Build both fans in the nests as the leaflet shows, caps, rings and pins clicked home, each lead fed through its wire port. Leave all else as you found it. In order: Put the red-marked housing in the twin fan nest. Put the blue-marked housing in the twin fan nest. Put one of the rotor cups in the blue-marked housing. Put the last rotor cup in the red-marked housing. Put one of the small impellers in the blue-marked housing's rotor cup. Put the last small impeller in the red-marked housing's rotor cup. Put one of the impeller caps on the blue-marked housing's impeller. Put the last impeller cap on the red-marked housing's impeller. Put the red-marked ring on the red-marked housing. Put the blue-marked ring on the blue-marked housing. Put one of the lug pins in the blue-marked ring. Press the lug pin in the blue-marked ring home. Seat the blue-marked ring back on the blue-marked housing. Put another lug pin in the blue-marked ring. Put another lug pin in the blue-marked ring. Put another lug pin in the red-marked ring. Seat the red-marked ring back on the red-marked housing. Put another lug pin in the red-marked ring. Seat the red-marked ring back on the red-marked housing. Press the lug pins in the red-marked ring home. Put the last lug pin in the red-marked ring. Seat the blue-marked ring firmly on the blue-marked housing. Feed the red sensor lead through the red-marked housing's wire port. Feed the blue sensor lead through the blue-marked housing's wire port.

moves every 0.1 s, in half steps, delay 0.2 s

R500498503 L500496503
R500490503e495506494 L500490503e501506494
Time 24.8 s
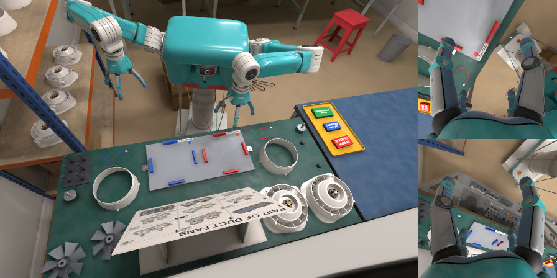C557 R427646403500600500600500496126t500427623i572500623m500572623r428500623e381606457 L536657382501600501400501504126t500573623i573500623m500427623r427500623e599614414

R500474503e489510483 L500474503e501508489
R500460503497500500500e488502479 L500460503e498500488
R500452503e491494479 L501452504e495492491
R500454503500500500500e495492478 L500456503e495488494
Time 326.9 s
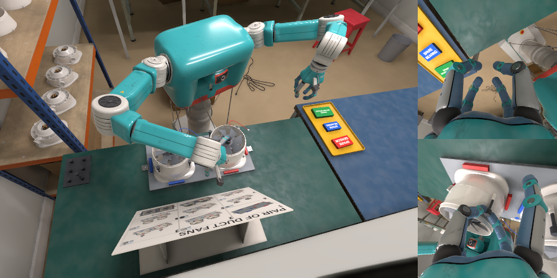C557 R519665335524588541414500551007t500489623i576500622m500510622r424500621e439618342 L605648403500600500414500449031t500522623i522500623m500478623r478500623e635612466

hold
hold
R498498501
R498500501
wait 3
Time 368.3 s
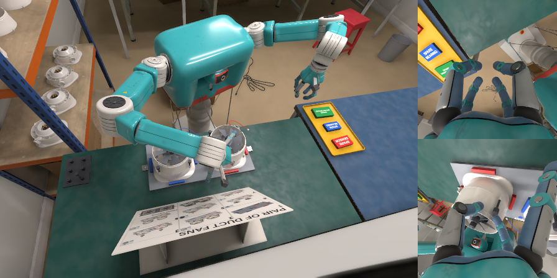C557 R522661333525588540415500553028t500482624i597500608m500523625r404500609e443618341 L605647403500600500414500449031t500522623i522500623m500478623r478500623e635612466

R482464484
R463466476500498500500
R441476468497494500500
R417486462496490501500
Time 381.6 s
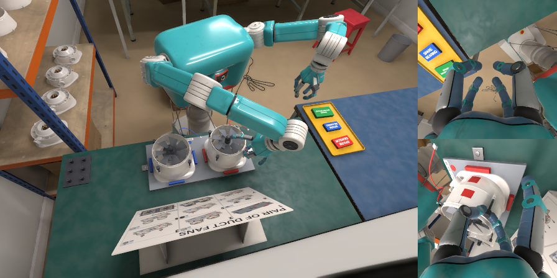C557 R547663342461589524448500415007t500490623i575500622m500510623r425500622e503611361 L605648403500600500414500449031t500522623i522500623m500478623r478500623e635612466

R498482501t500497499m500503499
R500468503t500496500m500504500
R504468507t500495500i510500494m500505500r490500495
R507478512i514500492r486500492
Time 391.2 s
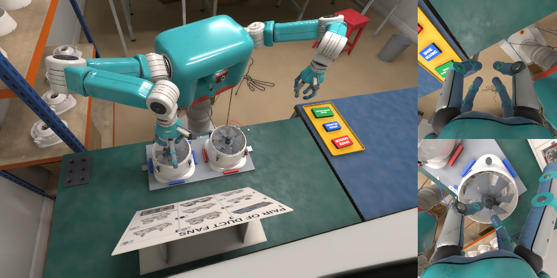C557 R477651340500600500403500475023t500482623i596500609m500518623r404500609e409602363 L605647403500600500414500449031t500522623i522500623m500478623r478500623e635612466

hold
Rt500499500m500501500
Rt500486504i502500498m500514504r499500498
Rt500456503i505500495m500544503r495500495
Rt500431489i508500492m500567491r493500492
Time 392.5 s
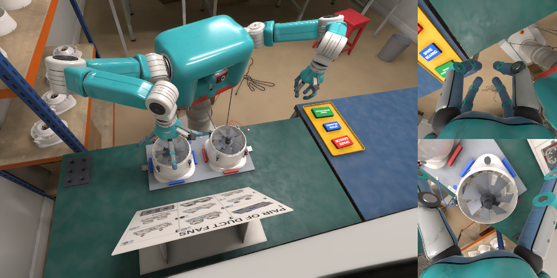C557 R477651339500600500403500475126t500395599i602500602m500603602r397500601e409603363 L605647403500600500414500449031t500522623i522500623m500478623r478500623e635612466

R500534503t500512509m500493505
R500534503t500510507i499500499m500499499r500500499
R497534503t500508506i502500497m500502497r498500497
R498530501t500498498i510500491m500510491r490500491
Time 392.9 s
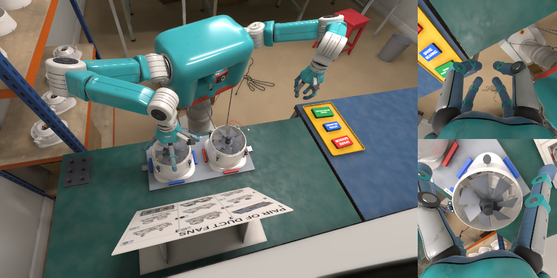C557 R477658339500600500403500476126t500407609i592500613m500591613r409500613e408605363 L605648403500600500414500449031t500522623i522500623m500478623r478500623e635612466

R500526503t500499499i505500495m500505495r495500495
R498514501t500502502i507500494m500507494r493500494
Ri494500503m500495503r506500503
Ri491500505m500491505r509500505
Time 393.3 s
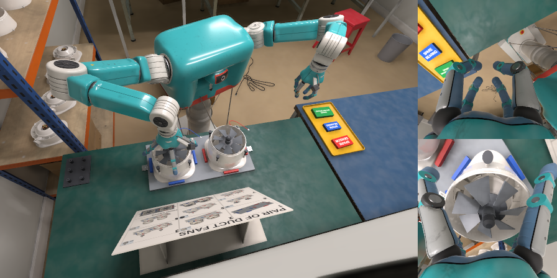C557 R477665340500600500403500476126t500410612i595500609m500595610r405500610e408606362 L605648403500600500414500449031t500522623i522500623m500478623r478500623e635612466

Ri491500506m500491505
Rt500502501i502500499m500503497r498500498
Rt500510506i494500503m500497502r505500503
Rt500506504i495500504m500495504
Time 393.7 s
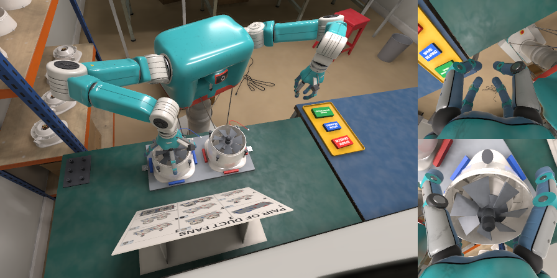C557 R477666340500600500403500476126t500415615i588500613m500588614r412500614e408606362 L605647403500600500414500449031t500522623i522500623m500478623r478500623e635612466

Ri498500500m500496502r505500503
Rt500502501i495500503m500494504r504500503
Rt500503502i493500504m500494504r503500503
Ri496500503m500496503
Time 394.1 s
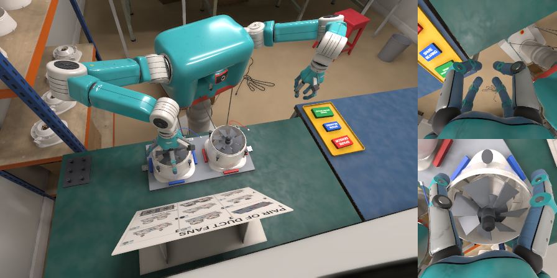C557 R477666340500600500403500476126t500421620i585500616m500585615r416500616e408606362 L605648403500600500414500449031t500522623i522500623m500478623r478500623e635612466

Rt500497498i496500503m500495503r505500503
Ri496500503m500495503r507500504
Ri495500503m500495503r507500504
Ri499500500m500495503
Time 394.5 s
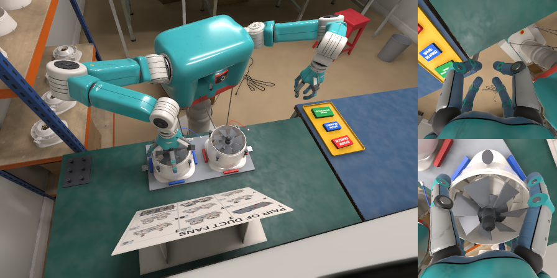C557 R477666340500600500403500476126t500422620i581500619m500581619r419500618e408606362 L605648403500600500414500449031t500522623i522500623m500478623r478500623e635612466

Rt500506502i490500504m500491503r509500503
Rt500515506i475500508m500477507r524500507
Rt500524508i461500508m500462507r538500507
Rt500523506i460500507m500462506r539500506
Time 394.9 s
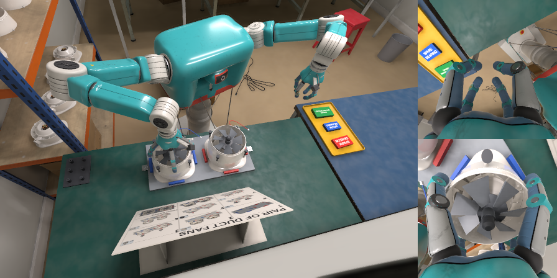C557 R477666340500600500403500476126t500422620i578500620m500576621r424500621e408606362 L605647403500600500414500449031t500522623i522500623m500478623r478500623e635612466

R501500502
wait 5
R501502502
R501508502
R501514502
R501522502
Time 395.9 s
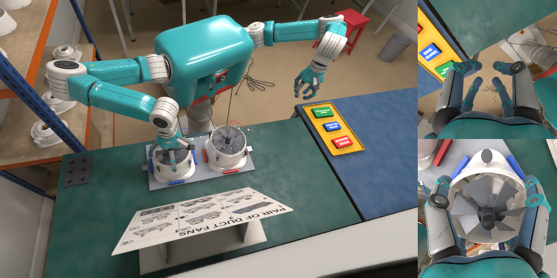C557 R477666340500600499403500476126t500425621i575500621m500574622r427500622e408606362 L605647403500600500414500449031t500522623i522500623m500478623r478500623e635612466

R501526502
R501528502503500500500
hold
hold
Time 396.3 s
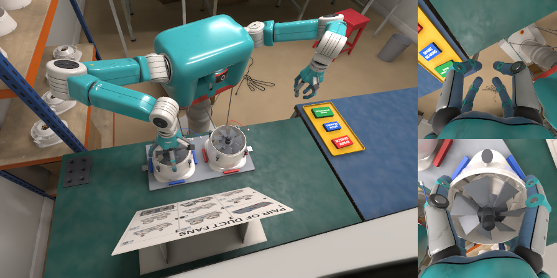C557 R477666340500600499403500476126t500425621i576500621m500574621r426500622e408606362 L605647404500600500414500449031t500522623i522500623m500478623r478500623e635612466

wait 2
R501524502
R500510500
R500494500
R501492502
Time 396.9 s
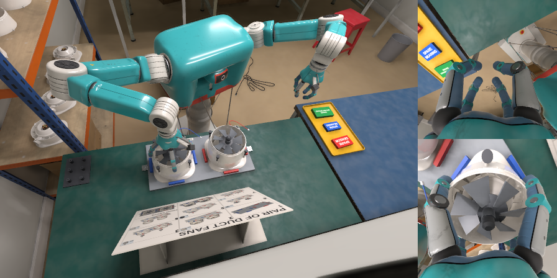C557 R477666340500600500403500476126t500425621i576500621m500574621r427500622e408607361 L605647404500600500414500449031t500522623i522500623m500478623r478500623e635612466

hold
R501500502
R501506502
R501506502
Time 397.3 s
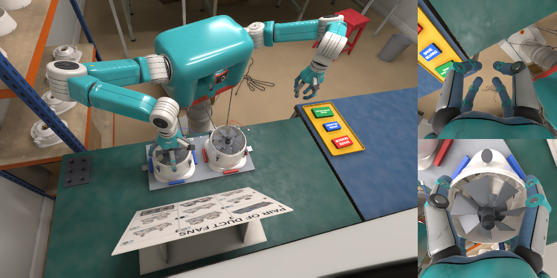C557 R477665340500600500403500476126t500425621i576500621m500574622r427500622e408607362 L605647403500600500414500449031t500522623i522500623m500478623r478500623e635612466

hold
hold
hold
Rt500511504i480500506m500482505r519500505 L483504498496500501500
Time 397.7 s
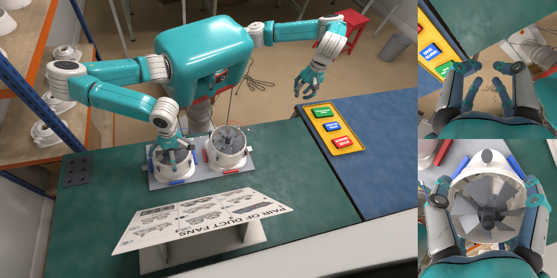C557 R477666340500600500403500476126t500425621i576500621m500574621r427500622e408607362 L605647403500600500414500449031t500522623i522500623m500478623r478500623e635612466

R501502502t500501500i500500501m500500501r500500501 L463510496490500503500
Rt500498500i501500499m500501500r499500500 L441518494484500505500
R500500500t500497500i502500499m500502500r498500500 L423526491481502508500
R500496500t500497499i502500498m500502499r498500499 L410532491476502509500
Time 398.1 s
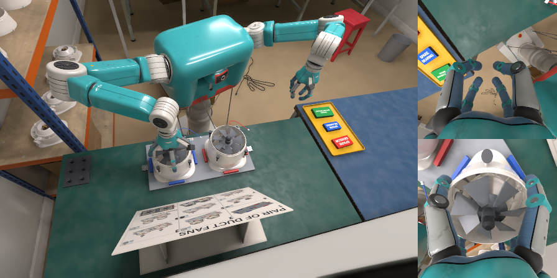C557 R477666340500600500403500476126t500424620i578500620m500576621r425500621e408607362 L600649402498600495414496449031t500522623i522500623m500478623r478500623e636612466

R500492500t500493495i508500494m500506496r494500496 L406532489475500510500
R501474502t500491493i514500491m500510493r490500493 L404532490475500510500
R498454501t500494496i510500494m500508495r492500495 L403534489475502510500e488510466
R498448501i503500498m500504498r496500497 L406536489475502510500e484510461
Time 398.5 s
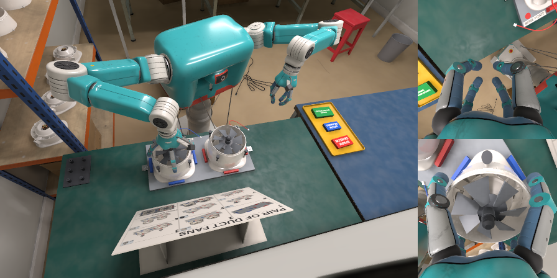C557 R477665340500600500403500476126t500418618i582500617m500581619r420500619e408607362 L580657400492597477414481452031t500522623i522500623m500478623r478500623e635615463

R498452501t500501501i497500503m500499500 L407538488474502509500
R498470501i495500503m500499501 L415540484476502509500
Rm500499500 L425540484479500506500
Ri498500501 L446532487484500505500
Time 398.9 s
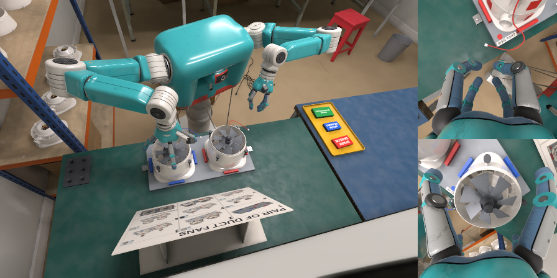C557 R477655340500600500403500476126t500414615i588500614m500586615r414500615e408605362 L559665397484590459415467459031t500522623i522500623m500478623r478500623e631618453

L468524490488500504500
L488512494
hold
L498498501
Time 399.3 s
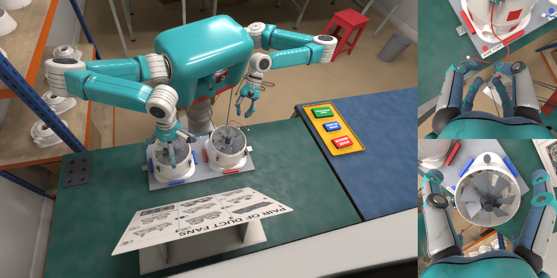C557 R477654340500600500403500476126t500415615i585500615m500585615r414500615e408605363 L549672394481585450417459462031t500522623i522500623m500478623r478500623e627623444

hold
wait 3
L494512492
L489526483
L488534479
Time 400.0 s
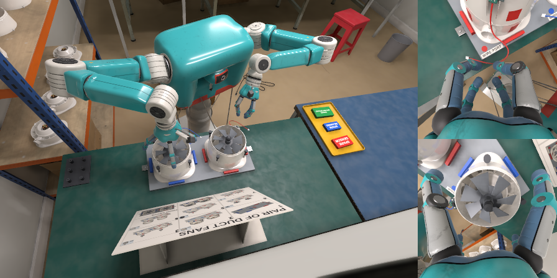C557 R477654340500600500403500476126t500415615i585500615m500585615r414500615e408605363 L548672393481584450417459462031t500522623i522500623m500478623r478500623e626623444

L489534480
L490526485500496503500
L488516492502490506500
L486504499505486509500
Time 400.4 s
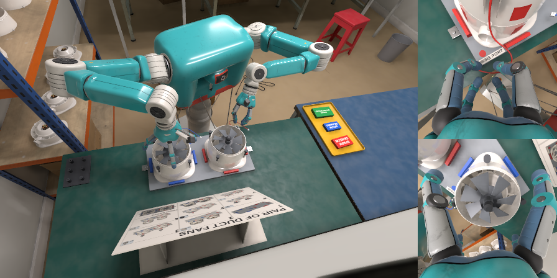C557 R477654340500600500403500476126t500415615i585500615m500585615r414500615e408605363 L546680389481584450417459462031t500522623i522500623m500478623r478500623e624629439

L487498503505484509500
L491496505502490506500
hold
hold
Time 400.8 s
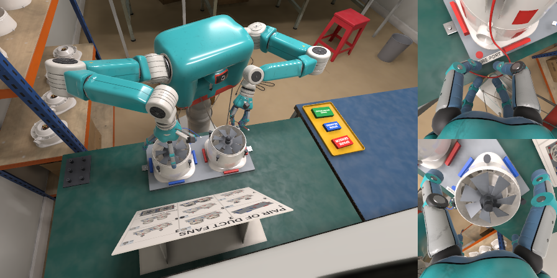C557 R477654340500600500403500476126t500415615i585500615m500585615r414500615e408605363 L543682388481585450424455453031t500522623i522500623m500478623r478500623e622631437

L500498500
L498498501500498500500t500496500i497500500m500504500r504500500
L496498501504492502500t500495500i496500500m500505500
L491496502508488506500m500505500r505500500
L491494502506484511500t500495500i496500500m500506500r505500500e489498493
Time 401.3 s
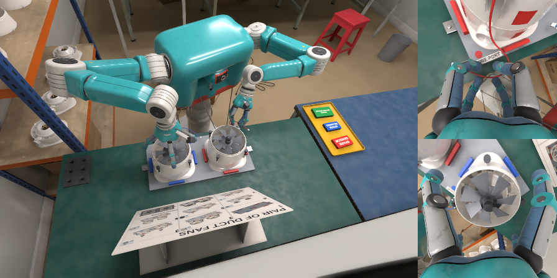C557 R477654340500600500403500476126t500415615i585500615m500585615r414500615e408605363 L543682388481585450425455452030t500522623i522500623m500479623r478500623e621632436

L491496502506480511500t500495500i496500500m500505500r505500500
L491496502506478511500t500495500i496500500m500506500r505500500
L490494500507478512500t500495500i496500500m500506500r505500500
L490494500509476514500t500495500i495500500m500506500r505500500
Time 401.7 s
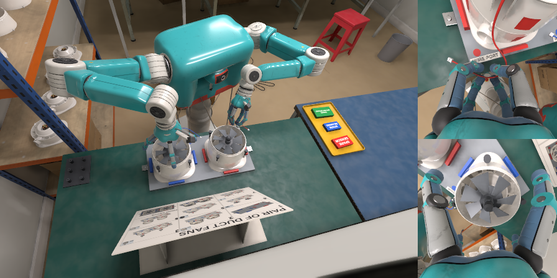C557 R477654340500600500403500476126t500415615i585500615m500585615r414500615e408605363 L541681389482586453436453439015t500514623i516500623m500486624r485500623e620631435

L491496502509476514500t500495500m500506499r505500500
L494496502505486509500t500495500i495500500m500506499r505500500
L498494501501498502500t500495500i495500500m500506500r505500500
L501486502505510491500t500495500i495500500m500505500r506500500
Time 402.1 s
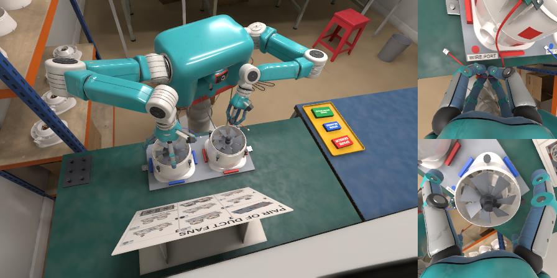C557 R477654340500600500403500476126t500415615i585500615m500585615r414500615e408605363 L539681389481587455452452427003t500509623i512500623m500492623r490500623e618633433

L503476503512524483500t500494500i494500500m500506501r508500500
L502470506518538478500t500493499i493500499m500508500r509500500
L504472507523548474500i491500501r511500499
L504474507525552474500t500493498i490500500
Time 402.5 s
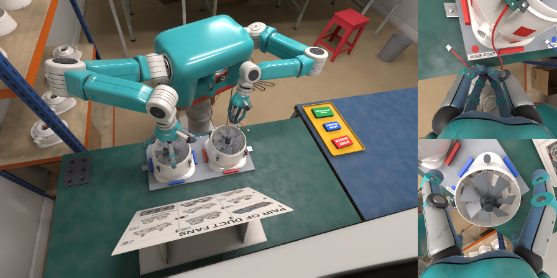C557 R477654340500600500403500476126t500415615i585500615m500585615r414500615e408605363 L540678389484591463440461430000t500506625i509500625m500494626r491500626e617630433

L504476507526554479500t500494497i489500498
L505480506526556481500t500489494i486500491m500515493r516500493
L504482505529556484500t500485491i479500487m500522489r523500488
L501482504530556486500t500483490i476500484m500526486r527500485
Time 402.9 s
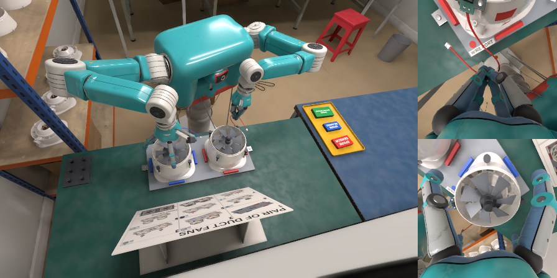C557 R477654340500600500403500476126t500415615i585500615m500585615r414500615e408604363 L541673391491599486412485456000t500505626i507500628m500495628r493500628e611624430

L502484506531556490500t500483490
L504488505532556495500
L503490503530556499500e462484485
L498494501527548501500e460470489
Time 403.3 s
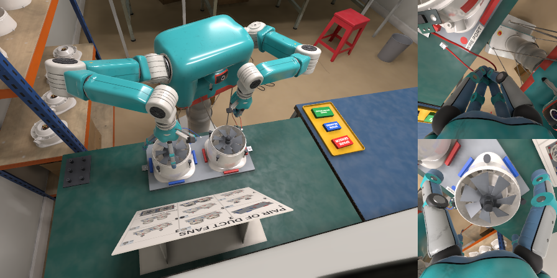C557 R477654340500600500403500476126t500415615i585500615m500585615r414500615e408604363 L542669392499599512400500495000t500504625i507500627m500496627r493500628e604623425

L498496501523536502500e462468492
L500498503514520501500
hold
hold
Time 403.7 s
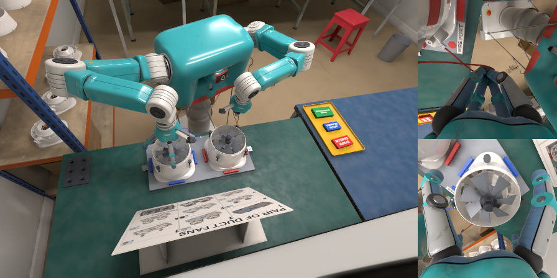C557 R477654340500600500403500476126t500415615i585500615m500585615r414500615e408604362 L542669393505595531404497527000t500504625i507500627m500496627r493500628e595618423

L500496500
hold
hold
hold
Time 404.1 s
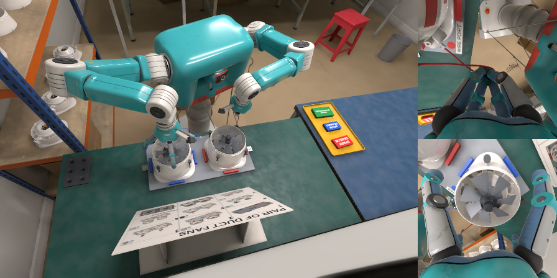C557 R477654340500600500403500476126t500415615i585500615m500585615r414500615e408604363 L543668393505595531404496528000t500504625i507500627m500496627r493500628e595618423

L504502499507506496500e486496496
L509504495515510496500e474490493
L506506495510508497500e478496492
L503510495500506500500e493504495
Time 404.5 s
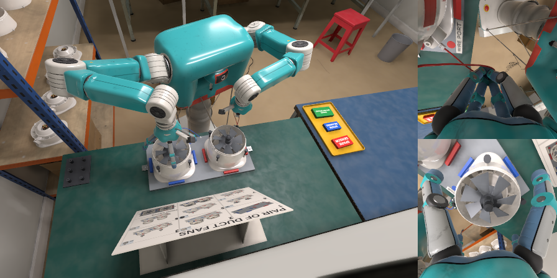C557 R477654340500600500403500476126t500415615i585500615m500585615r414500615e408604363 L543669392508593535405497530000t500504625i507500627m500496627r493500628e593617422

L503520495484508503500
L505526496472508507500
L505526493466508509500
L502526490466510509500
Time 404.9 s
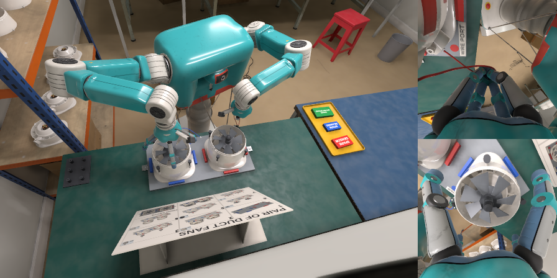C557 R477654339500600500403500476126t500415615i585500615m500585615r414500615e408605363 L545673391509595530407497536000t500504625i507500627m500496627r493500628e592617422

L501524489468510511500e540516514
L501520486466510512500e544524516
L502518483466510512500e541516518
L499516480466510512500e539514520
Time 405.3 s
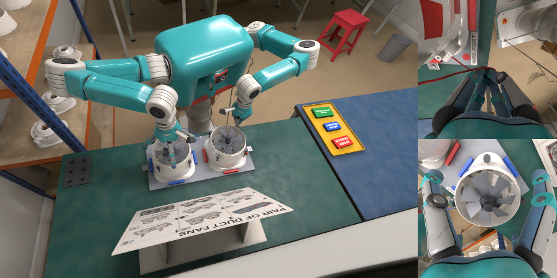C557 R477654340500600501403500476126t500415615i585500615m500585615r414500615e408604363 L545679388503600508409499542000t500504625i507500627m500496627r493500628e602619426

L499510480467512514500
L499506480467512514500
L498500478467510514500
L495498478470512514500
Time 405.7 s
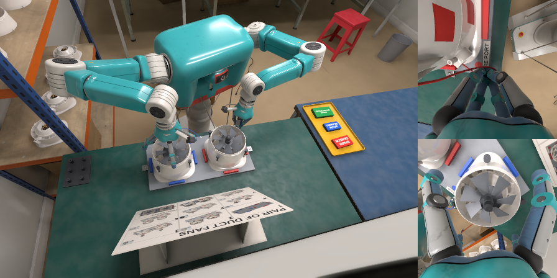C557 R477654340500600500403500476126t500415615i585500615m500585615r414500615e408605363 L545683383491597480414502551000t500504625i507500627m500496627r493500628e610623429

L498496481475510513500
L499494486480508511500
L496494493489504506500
hold
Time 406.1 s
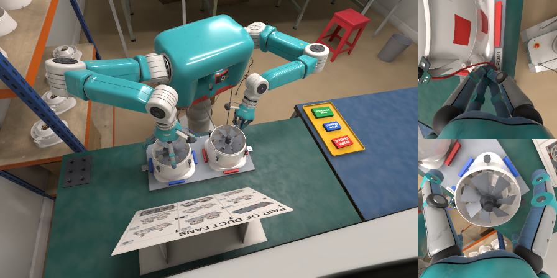C557 R477654340500600500403500476126t500415615i585500615m500585615r414500615e408605363 L544683378479590461417505556000t500504625i507500627m500496627r493500628e617627433

L498496501t500485491i478500487m500522488r524500487
Lt500489494i484500491m500516492r518500491
Lt500490495i486500493m500514494r516500493
Li485500492
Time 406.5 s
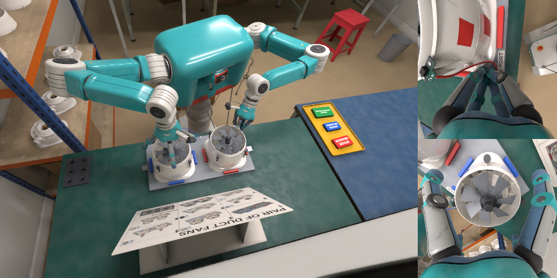C557 R477654340500600500403500476126t500415615i585500615m500585615r414500615e408605363 L543682377476588459418505557000t500504625i507500627m500496627r493500628e618628434

hold
L503498503t500495496i491500494m500508496r511500495
L504498507t500505498i501500496m500497498r500500497
L505498509t500511498i507500496m500489497r492500496
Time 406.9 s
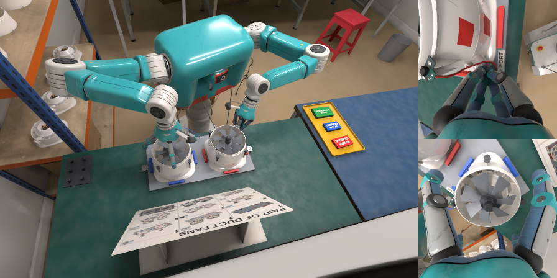C557 R477654340500600500403500476126t500415615i585500615m500585615r414500615e408605363 L543682377477588459418505557000t500504625i507500627m500496627r493500628e618628434

L505496509t500511498i508500496m500486497r489500496
L503488510t500508500i506500498m500490497r493500496
L504478512t500504500i505500500
L507464518r499500499
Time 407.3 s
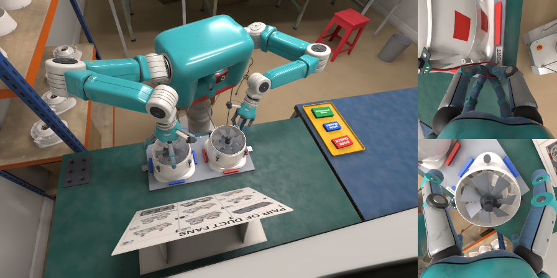C557 R477654340500600500403500476126t500415615i585500615m500585615r414500615e408605363 L545682379477588459418505557013t500514623i513500623m500487624r487500624e620628435

L506452523499498498500t500502500i502500501
L505454525500496497500t500501500
L502464522t500499500i499500500
L500480513502498499500t500499500i499500500
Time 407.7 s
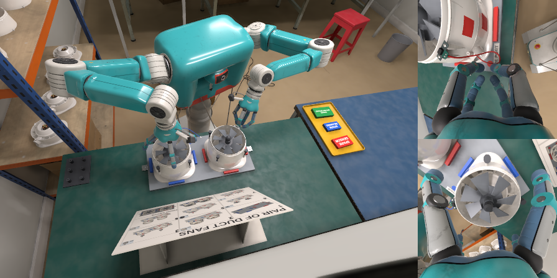C557 R477654340500600500403500476126t500415615i585500615m500585615r414500615e408605363 L546674382478588458417506556019t500517623i516500623m500484623r484500623e621623438

L499490506
L498496501
hold
hold
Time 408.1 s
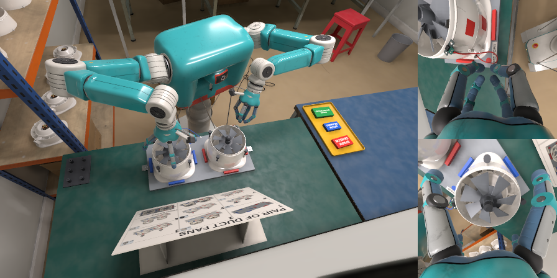C557 R477654340500600500403500476126t500415615i585500615m500585615r414500615e408605363 L547670385479589459417506555018t500516623i516500623m500484623r484500623e622620440

hold
hold
L499500511490506500500t500495500i495500500m500505500r504500500
L498506523483510501500
